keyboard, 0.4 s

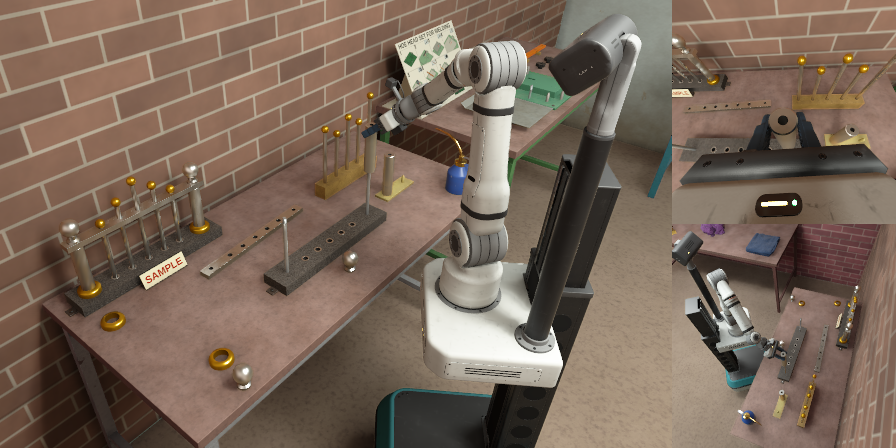R 110 747 1509, -63 64 44, 57 0 82, 35. Base. Camera 1864, 1 58 81, 100 -1 0

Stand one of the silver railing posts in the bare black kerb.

> f17 x35
